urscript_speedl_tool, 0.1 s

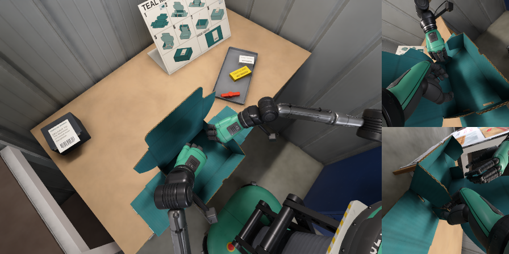R 84 659 283, -42 82 38, -70 -3 -72, 0, tips 14 40 124, 20 52 125, 3 52 124, -13 53 121, -28 49 109. L -8 594 147, -22 95 19, -61 2 -79, 41, tips 15 -18 124, 21 -73 126, 4 -74 125, -12 -73 122, -28 -75 109. Base. Camera 1504, -1 90 43, 100 1 0

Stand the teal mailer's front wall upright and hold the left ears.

speedl(in_tool([0.000, 0.000, 0.000, 0.00, 0.00, 0.00]), a=5) # right
rq_move(255) # right
set_thumb([0.000, 0.000, 0.000]) # right
set_index([0.000, 0.000, 0.000]) # right
set_middle([0.000, 0.000, 0.000]) # right
set_ring([0.000, 0.000, 0.000]) # right
set_little([0.000, 0.000, 0.000]) # right
speedl(in_tool([0.006, 0.116, -0.005, 0.06, -0.69, 0.11]), a=5) # left
rq_move(181) # left
set_thumb([0.000, -0.018, 0.001]) # left
set_index([0.000, 0.030, 0.001]) # left
set_middle([0.000, -0.019, 0.001]) # left
set_ring([0.000, 0.040, 0.000]) # left
set_little([0.000, 0.000, 0.000]) # left
set_base([0.000, 0.000, 0.00])
